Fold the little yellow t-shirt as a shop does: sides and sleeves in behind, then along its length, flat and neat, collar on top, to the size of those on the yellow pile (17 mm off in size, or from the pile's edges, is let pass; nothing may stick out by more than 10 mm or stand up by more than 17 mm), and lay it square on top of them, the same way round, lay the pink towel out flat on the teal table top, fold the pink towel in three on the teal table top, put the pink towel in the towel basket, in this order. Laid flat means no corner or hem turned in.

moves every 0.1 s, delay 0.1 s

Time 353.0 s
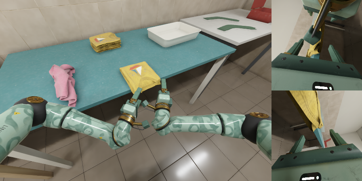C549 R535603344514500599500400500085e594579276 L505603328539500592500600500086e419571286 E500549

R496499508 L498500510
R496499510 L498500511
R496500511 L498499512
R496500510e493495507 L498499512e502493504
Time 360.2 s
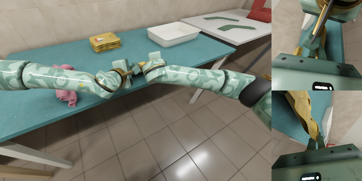C549 R527577364519541589478413544008e585554292 L499576350543533584521587455008e407539290 E500549

R493479512493499497500 L494479512493500496500
R493480512494499497500 L493480512494499497500e497477497
R493479513495499497500 L493479513494499497500
R492479513495498498500 L492479515495499498500
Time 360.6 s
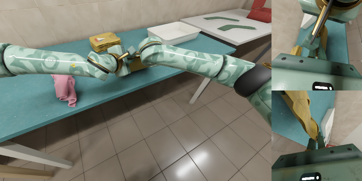C549 R524568370520549585473419553008e579547295 L496568356544539581526581447008e405529288 E500549

R492479514495498498500 L491479515495499498500
R493479514496498498500 L492479514495499498500
R492480513496499498500 L493480512496499498500
R492482513496499498500 L495482510496498497500
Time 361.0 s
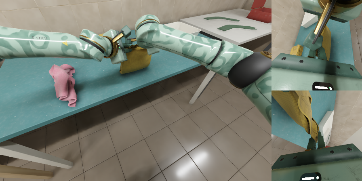C549 R520559377520554582469424558008e573540297 L492559362544544579530576442008e405521287 E500549

R493485512496498498500 L496485507495498497500
R494486511498496498500 L497486504497496499500
R493487510499494499500 L498488502499494500500
R493488509500492500500 L499489501500493500500
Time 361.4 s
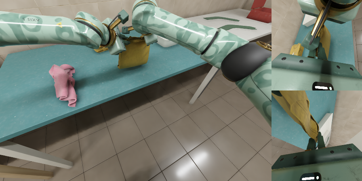C549 R517553382518558580465428560008e565535298 L491553365541546579535572440008e406515286 E500549

R493489509500492500500 L498489501500492499500e507490500
R493490509500492500500 L498489500500491499500
R492490507500491500500 L498491500499491500500
R492490507500490500500 L498491500499491500500
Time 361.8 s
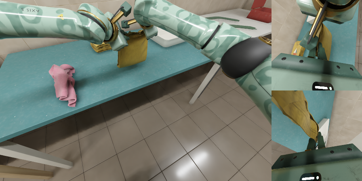C549 R514549386509558581458429556008e564532298 L490548366532546583542571444008e409511286 E500549

R492491507500491500500 L498492500500491500500
R491493506500491500500 L499493500500491500500
R492493505501490500500 L499493500499491500500
R493494504501490500500 L499494499499491500500
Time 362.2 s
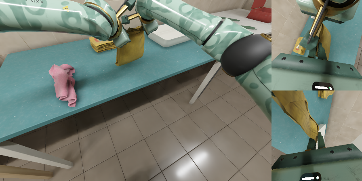C549 R510546390498559581450429550008e563531297 L489545366520547586549571450008e413508286 E500549

R494495504500491499500 L499495499500491499500
R492496504500491499500e499495499 L500496499500490499500
R492496503500490500500 L500497498500489500500
R492496502500489500500 L502497497500489500500
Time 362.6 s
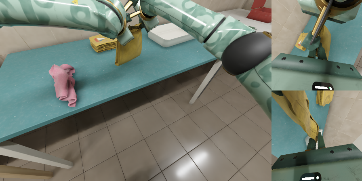C549 R507544392487559580443430542008e563530297 L489544366508547588557570457008e418506287 E500549

R492496502501489500500 L502497497500489500500
R490497502501488500500 L501497498500488500500
R490497501500488501500 L501497497500488500500
R490497501500488500500 L502497496500488500500
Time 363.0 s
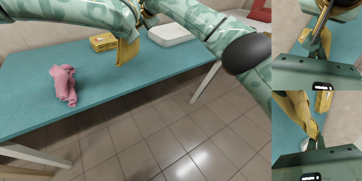C549 R503543393473559577437430532008e563530297 L489543366493547588563570467008e426503288 E500549

R490497500501488500500 L502497496500488500500
L501498497500492500500
R498498499500497500500
R499498499500499500500
